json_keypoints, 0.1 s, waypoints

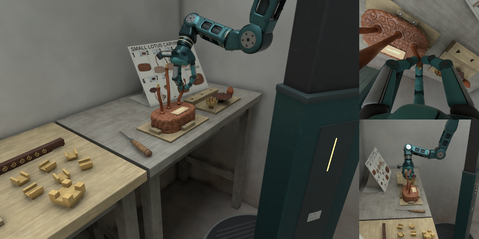R 348 232 141, 0 0 -100, 55 -84 0, 9, tips 0 -12 152, 12 7 152, -12 7 152. Base. Camera -581 535 443, 87 -27 -42, -30 -95 -1
{"arm": {"points": [347.9, 232.2, 260.5, 339.6, 244.6, 140.6, 355.6, 220.1, 140.5], "thumb": [0.0, -11.7, 152.1], "index": [11.7, 6.7, 152.1], "middle": [-11.9, 6.9, 152.2]}, "base": [0.0, 0.0, 0.000]}

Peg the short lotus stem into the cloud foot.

{"arm": {"points": [347.2, 231.7, 254.0, 342.2, 240.8, 134.1, 353.1, 224.0, 134.0], "thumb": [0.0, -5.4, 148.8], "index": [3.6, 3.7, 148.1], "middle": [-3.0, 1.5, 146.9]}}
